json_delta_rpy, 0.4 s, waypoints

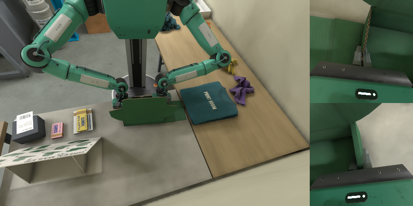R 544 -112 22, 46 -1 -89, -1 -100 0, 9. L 525 122 19, 48 0 -88, 0 -100 0, 2. Base. Camera 957 -41 863, -50 13 -85, 13 99 8

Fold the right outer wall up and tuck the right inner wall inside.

{"right": {"position": {"x": 2.4, "y": -0.2, "z": -15.2}, "rotation": {"roll": 0.1, "pitch": -1.1, "yaw": -0.2}, "grip": 0.07}, "left": {"rotation": {"roll": 0.0, "pitch": -0.6, "yaw": 0.1}, "grip": 0.24}, "base": {"forward": 0.4, "left": 0.0, "turn_left": 0.0}}
